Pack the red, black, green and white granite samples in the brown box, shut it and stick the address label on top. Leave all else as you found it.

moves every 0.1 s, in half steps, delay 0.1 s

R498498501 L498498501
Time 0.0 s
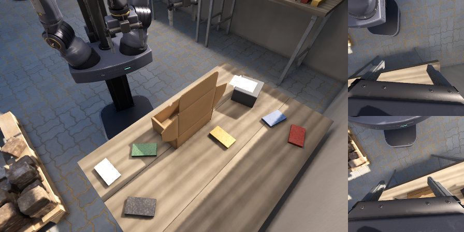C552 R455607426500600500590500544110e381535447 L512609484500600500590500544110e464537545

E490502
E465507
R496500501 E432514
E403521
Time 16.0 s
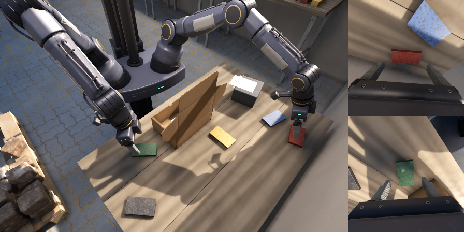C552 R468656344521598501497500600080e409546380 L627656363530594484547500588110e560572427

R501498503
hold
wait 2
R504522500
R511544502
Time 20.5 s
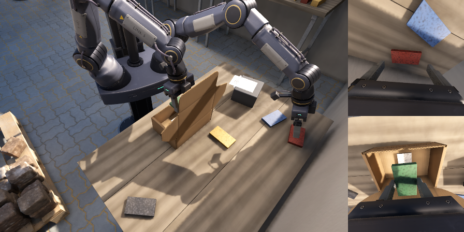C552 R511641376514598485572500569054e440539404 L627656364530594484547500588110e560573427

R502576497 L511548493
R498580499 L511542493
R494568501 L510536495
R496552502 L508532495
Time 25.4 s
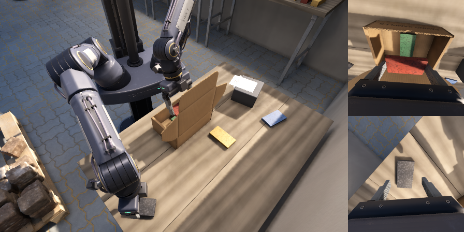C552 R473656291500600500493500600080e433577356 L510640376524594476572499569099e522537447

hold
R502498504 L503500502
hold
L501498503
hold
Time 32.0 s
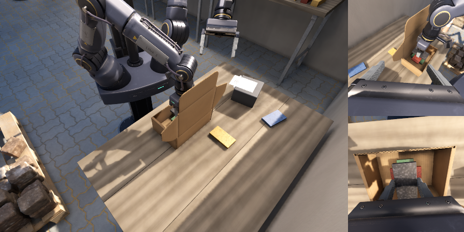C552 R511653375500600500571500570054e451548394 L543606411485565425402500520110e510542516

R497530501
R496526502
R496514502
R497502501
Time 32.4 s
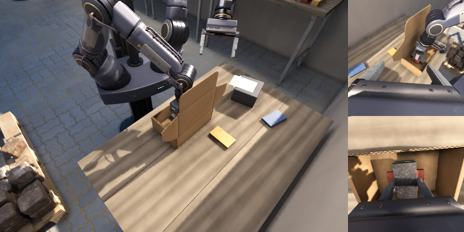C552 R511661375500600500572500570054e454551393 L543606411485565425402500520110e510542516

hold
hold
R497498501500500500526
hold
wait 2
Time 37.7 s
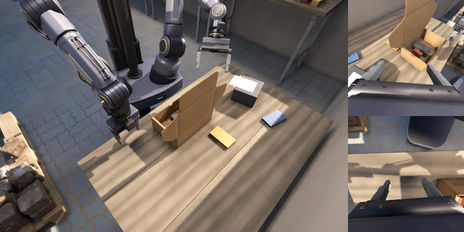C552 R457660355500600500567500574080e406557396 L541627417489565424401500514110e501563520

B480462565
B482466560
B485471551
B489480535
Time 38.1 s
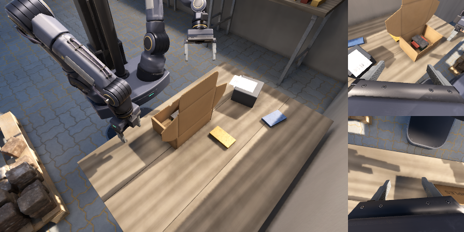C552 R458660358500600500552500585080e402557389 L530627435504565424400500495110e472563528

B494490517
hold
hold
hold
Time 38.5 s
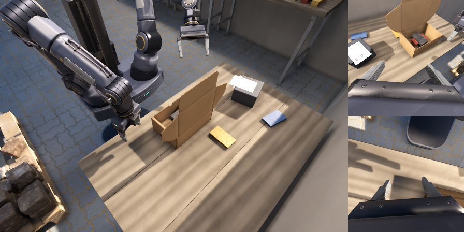C552 R459660359500600500546500589080e401557386 L525627440509565424401500489110e462563529

hold
R504484499510512502460 L519500479502500493470
R516468497521524503460 L544500456507502486500
R526454494531536503460 L567502431512502480500
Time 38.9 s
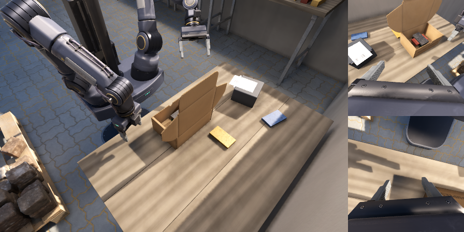C552 R460659359499600503549498587080e401557386 L527627439510565424401502489110e464562528

R532444494538544505460 L579502420514502476500
R536436493542548507460 L584502414512502474500
R538438492542548507467 L586500415512502474500
R539436491542550507500 L589498413512502471500
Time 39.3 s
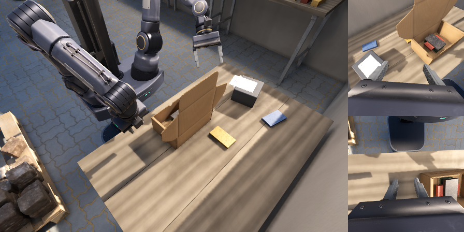C552 R467648357501596528573480565040e407559381 L543628422519570431402518492083e481557514

R541438489542548507500 L586498415512502471500
R544434490544550505500 L583498415512502474500
R545438488544550505500 L576500423511502475500
R548438486544550505500 L561498439509502479500
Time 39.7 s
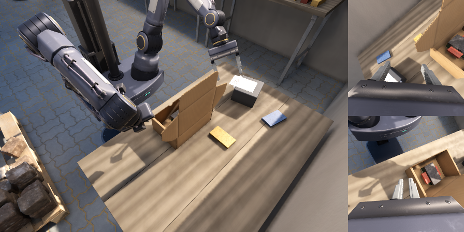C552 R476634355512583555591470527013e413564375 L562628404531571437407537497080e497557497

R550440485542548507500 L542498460507500486500
R550436485542550507500 L523496481504500492500
R551436483542550507500
R551438480544550505500 L498498501
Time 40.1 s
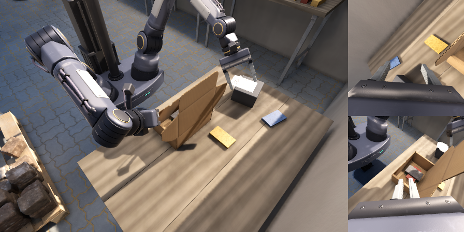C552 R487621351531564570595473483013e417569369 L572629394538571441412547500080e503559486

R550440479544550505500 L498498501
R547442479541548505500
R546446480535544505500
R536456483528534502500
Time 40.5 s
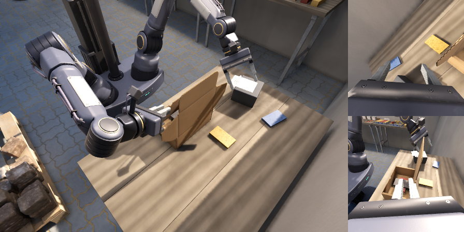C552 R497608347554544572582488444013e417571366 L572628394538571441412547500080e503559486

R522470489520524502500
R510486494510512502500
R503496500503504500500
hold
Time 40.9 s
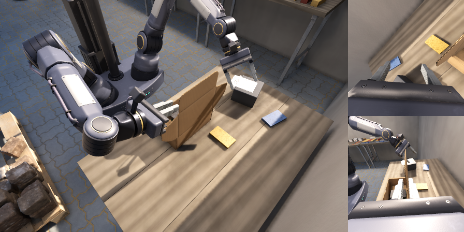C552 R503601344566535566571500429013e416571366 L572628394538571441412547500080e503559486

hold
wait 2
L500498503
hold
L500498503
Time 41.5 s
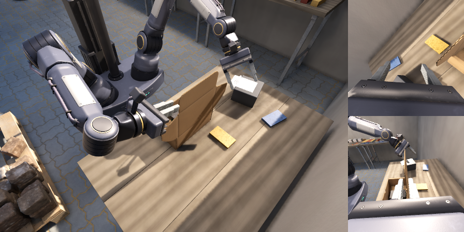C552 R503601344567534566570500429013e416570366 L572628394538571441412547500080e503559486

hold
hold
R511506517500502500500
R525514533
R533516540
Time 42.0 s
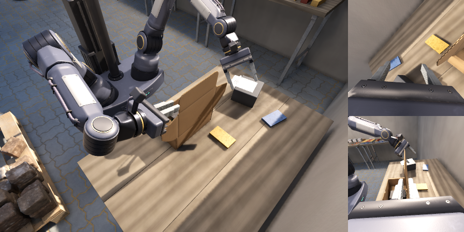C552 R504602345567534566570500429013e416570367 L572628394538571441412547500080e503559486

R531516537497502497500
R516512528486502486500
R500504521473500473500 L498498501
R487500516462500464500 L498498501
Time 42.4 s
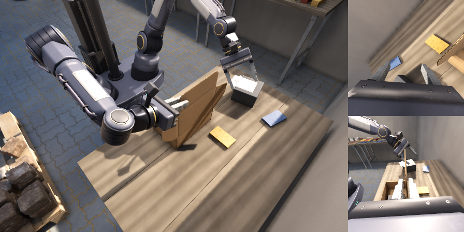C552 R511606352569534564569494428013e416568370 L572628394538571441412547500080e503559486

R484502516457500461500
R484502516454500458500
R484504516454500455500
R483504517454500455500e467486517
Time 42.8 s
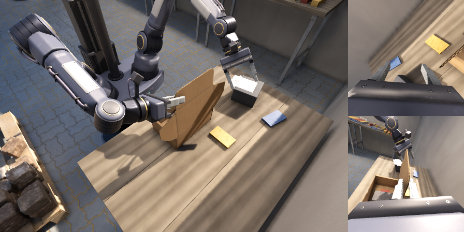C552 R508606356579530554562454436014e407563374 L572628394538571441412547500080e504559486

R483506517453500456500
R486508514453500456500
R486512512451500455500
R488514510451500455500
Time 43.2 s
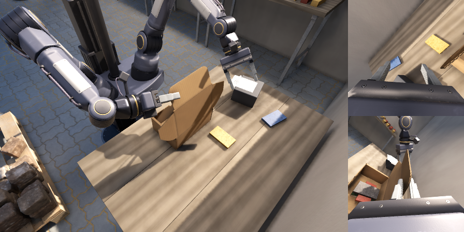C552 R505607359587520546541419457015e400561377 L572628394538571441412547500080e504559486

R488516510451500455500
R491518508451502455500
R492520506451502455500
R494522505454500455500
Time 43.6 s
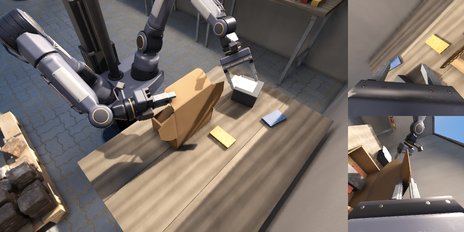C552 R503611361591505541510401489015e398562375 L572628394538571441412547500080e504559486

R495522504456500456500
R497520503457500458500
R498518501461500462497
R498514501471500472509
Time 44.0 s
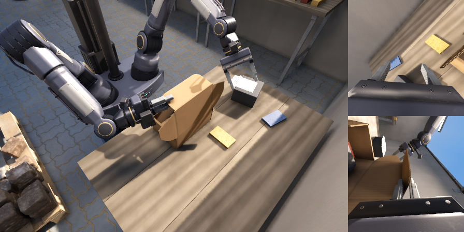C552 R502615362590489541478405522014e402566368 L572628394538571441412547500080e504559486

R498510501479498481500
R500504500488498489500
R500500500496500495490
R498500501499500498509
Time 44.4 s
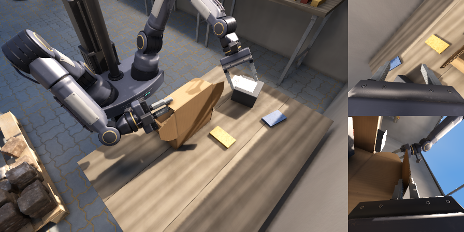C552 R502617362588483544465414537014e405570364 L572628394538571441412547500080e504559486

hold
hold
hold
R498498501
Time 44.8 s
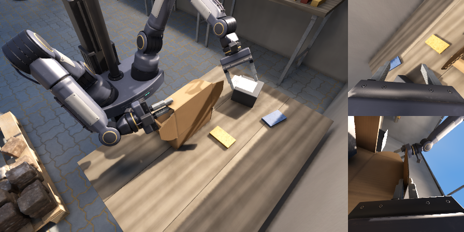C552 R502618362588483544465414537013e405570364 L572628394538571441412547500080e504559486

hold
hold
R499496498511500509540 L498498501500500500486
R500494497522500520540
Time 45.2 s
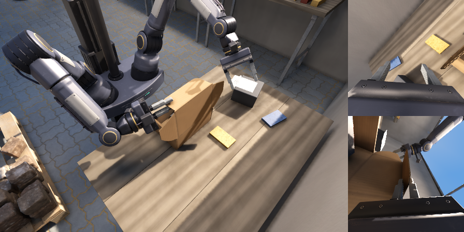C552 R502617362588483544465414537020e405570364 L572628394538571441412547500080e504559486

R502492496531500531539
R502490493538500536500
R500486494542500541500
R498486494543500542500
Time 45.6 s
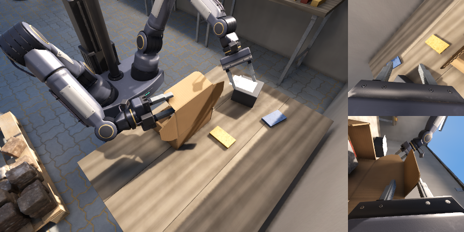C552 R503616360591494541487402513057e402566368 L572628394538571441412547500066e504559486

R494484492544500544500
R487482490545500541500
R464478478539500538500
R442478462534504531500
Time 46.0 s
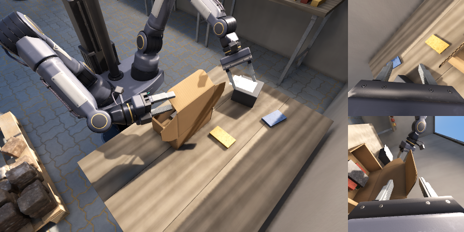C552 R500613358590509542518404481066e398562374 L572628394538571441412547500066e504559486

R444488443529518528500
R459500430525534526500
R477510426522546526500
R491516430520552527500
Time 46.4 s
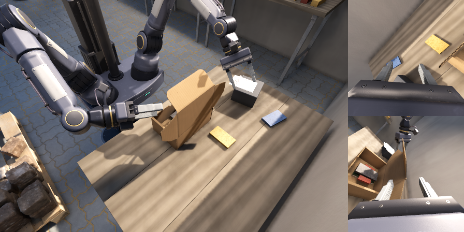C552 R490611345594521528532415457066e391560379 L572628394538571441412547500066e504559486

R496518430519554529500
R495518431517554527500
R494520434519552526500
R497524440519552526500
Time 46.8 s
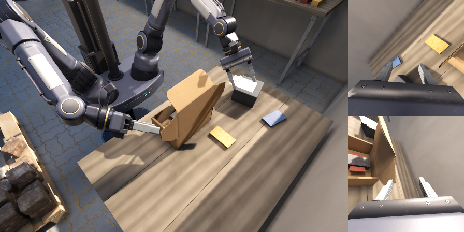C552 R489615330592538495526429434066e388558384 L572628394538571441412547500066e504559486

R499530449519552526500
R501534457519552526500e543492517
R504536468518550524500
R508534478515546521500
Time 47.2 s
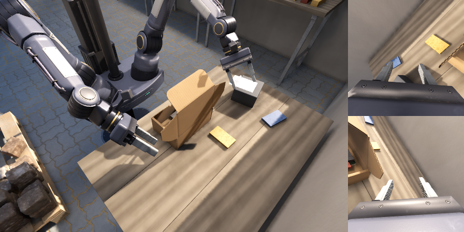C552 R489622319576557470510444418066e393556387 L572628394538571441412547500066e504559486

R507528486511536517500
R505520493509524514500
R500510497504514507500
R497504500
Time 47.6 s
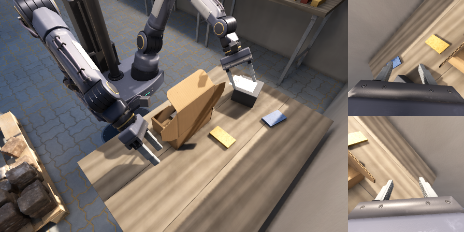C552 R491628316561568459497450413066e407555393 L573628394538571441412547500066e504559486

hold
hold
R508498516 L481498493496500495500
R517498530499498498500 L467496486492502494500
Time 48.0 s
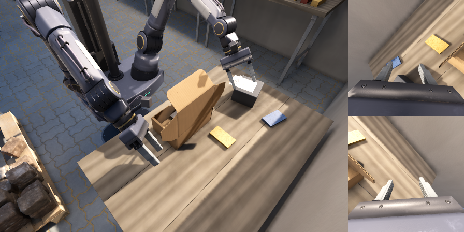C552 R491628316560568458496450413066e408555394 L572628394538571441412548500066e504559486

R511498535 L464494491493502495500
R500498531 L469496500
R490500532 L468498509
R485500538 L463500515
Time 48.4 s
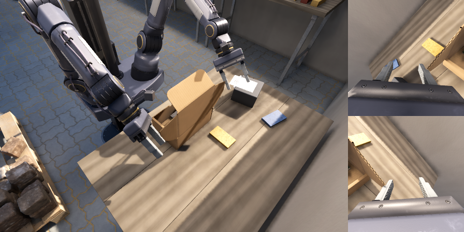C552 R493628322561567458496449414066e408554397 L566628393540567438414550499065e500557487

R484500550 L452500517
R488502557 L443500513
R494502565 L435502507
R504502567502496499500 L433502498500504500500
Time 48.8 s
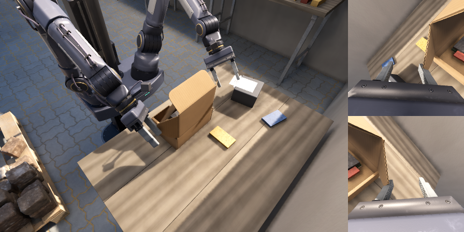C552 R489628332561567458497449414066e403552402 L556628397540567438414550499065e495556493

R517502561499480498500 L437502485499518498500
R523502546499466498500 L451500476499530498500
R520498530499460498500 L465498477499538498500
R515494518497460497500e478508455 L479496481499540498500
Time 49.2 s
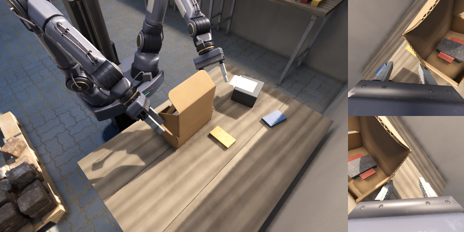C552 R493629343568567469511449415066e397552402 L544628393530567432415551512066e493555496

R513490515497460497500e492508465 L486492486497542497500
R515490518497452497500e503510466 L482492484495548497500
R518490519498442494500 L479490481493558498500
R521490519499436493500 L479490478494564500500
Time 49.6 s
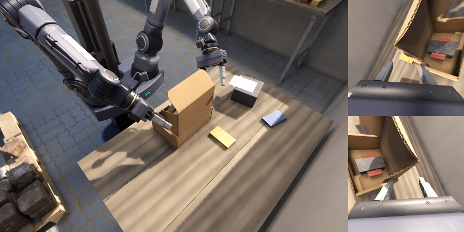C552 R497628346575565491537447424066e395554394 L541628390507565424424553538066e499558496

R523492518499434493500 L482492479493566501500
R520494517500436494500 L480494480493564501500
R517496517502436493500 L482496481493564501500
R514496520501436492500 L482496484494564500500
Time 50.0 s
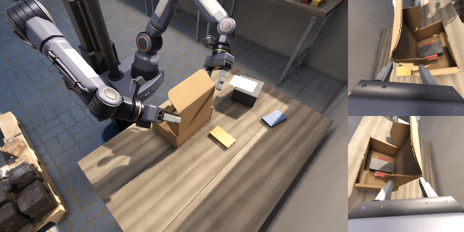C552 R501626350574562528566444449066e404558384 L537626385471561427450556567066e511563490

R510498521497440490500 L481498490492562496500
R495504528482458481500 L471504506480544483500
R476512536465480467500 L464512525465520467500
R462516542457494458500 L458516537457506458500
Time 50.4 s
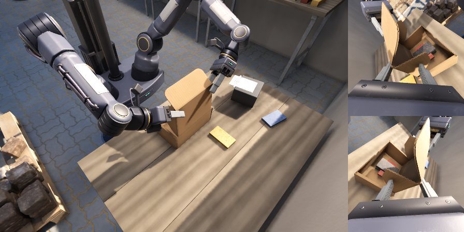C552 R502627354566558548572434481067e412563376 L533627384450558436483566573066e521570483

R462524539454498455500 L463524536454502455500
R470532533456500456500 L468532530456500456500
R473534527459500461500 L474534525459500461500
R478530521467500470500 L480528520469500469500
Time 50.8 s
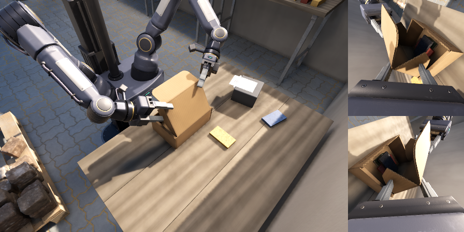C552 R495632362583547532547412507067e397559381 L526632391466547418509588547066e513565497

R485520513475500479500 L486520514478500477500
R491510508485500489500 L491510508488500486500
hold
hold
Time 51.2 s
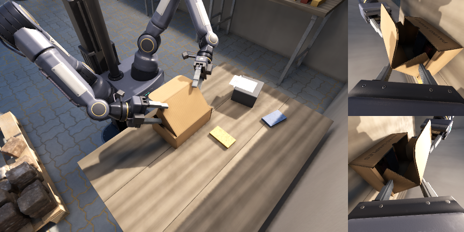C552 R493636364588540525535409521067e393559381 L524636394473540412522591535066e513565502

hold
R480490485503500500500 L500498506
R463482468508504504500 L501498510
R464474473519512513500 L499498508
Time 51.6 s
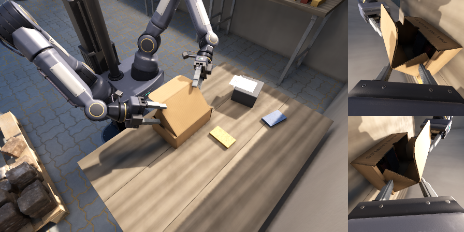C552 R490635362588540525536409519066e393559381 L524636394473540412522591535066e512565502

R478470492531518524500 L498500504498502501500
R488464507543524532500
R493462516549528537500
R494460518552530540500
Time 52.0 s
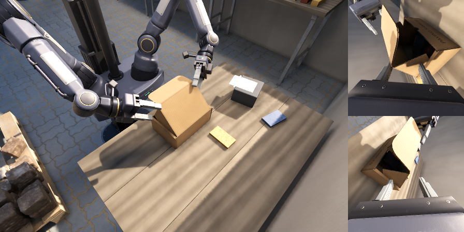C552 R486629360583550524553416490066e387557387 L524636395472539413521591534066e512565502

R494460518552530540500
R494460521552530540500
R496462524551528539500
R505468527545526532500
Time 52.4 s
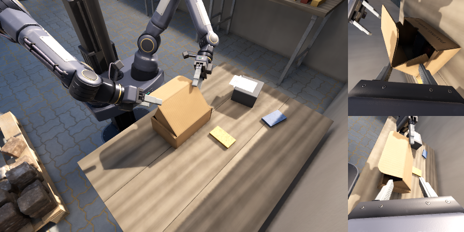C552 R485620364572563529568445451066e384556391 L524636395472539412521591534066e513565502

R517478536535520526500
R537492550521512516500
R553508560512506508500
R545524551
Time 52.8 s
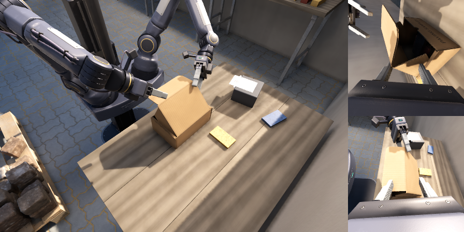C552 R491617373565568535568470433066e387556391 L524636395472539412521591534066e513565502

R531532537
R511536519
R499542508e517498499
R497542500
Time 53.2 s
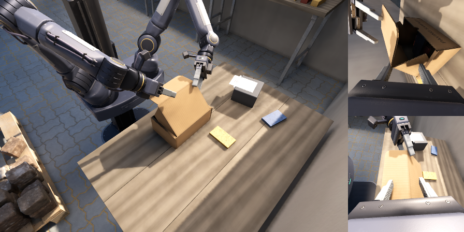C552 R497624379565568535567471432066e392556390 L524636395472539412521591534066e513565502

R502542496 L498498501
R508542491
R511540488
R513536484
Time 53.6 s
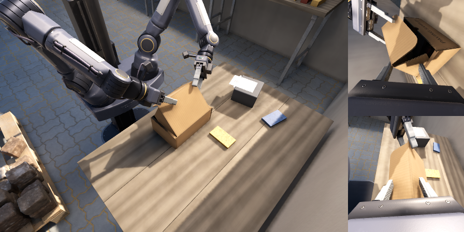C552 R498634378565568535568471432067e397556388 L524636395472539412521591534066e513565502

R514530483
R510518487
R503506495
R498510501
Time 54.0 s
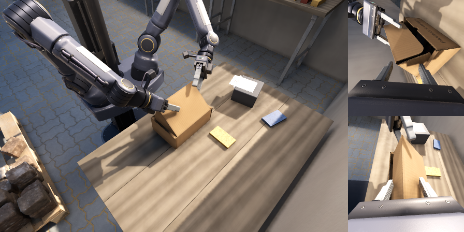C552 R500639376565568536568471432067e403557384 L524636395472539412521591534066e513565502

R495518504
R492522506500500500497
R489520509501500502509
R492514506
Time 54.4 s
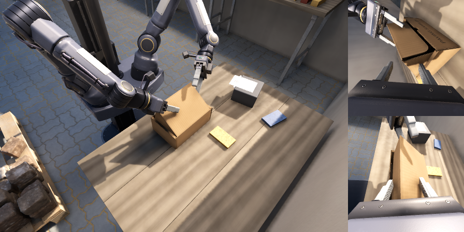C552 R499642376565567535567470432067e403558384 L524636395472539412521591534066e513565502

R495506504500502503500 L498498501
hold
hold
hold
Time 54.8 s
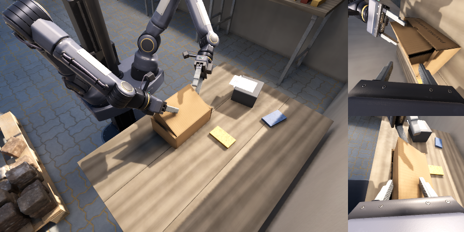C552 R499643377565568535567471432067e403558384 L524636395472539412521591534066e513565502

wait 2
Le512510514
Le521520525
Le522524526
Le523524528
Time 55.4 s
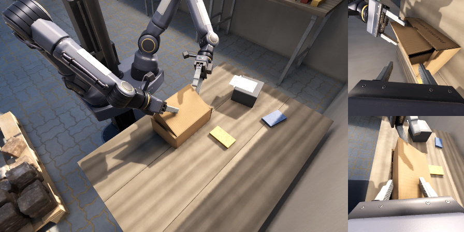C552 R499643377565568535567471432067e403558384 L524636395472539412521591534066e515567505

Le523526528
Le526530528
Le526532528
Le525532526
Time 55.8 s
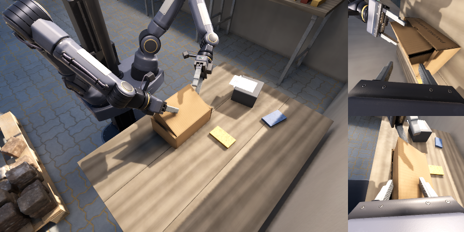C552 R499643377565568535567471432067e403558384 L524636395472539413521591534066e519573510

Le523534525
Le524534522
Le522534520
R497500503504500505503 L508496509e514526522
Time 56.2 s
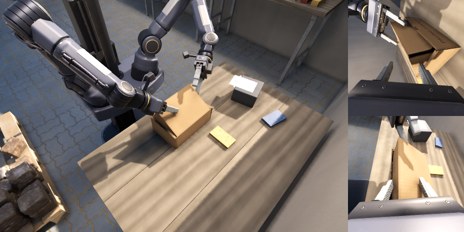C552 R499643377565568535567471432067e403558384 L524636395472539413521591534066e524580516

R495498504512500511500 L527490529499498498500
R494496505522500520500 L544490546500490500500
R491494508529498528500 L556496555501476502500
R491496508533498533500 L558504553500462503500
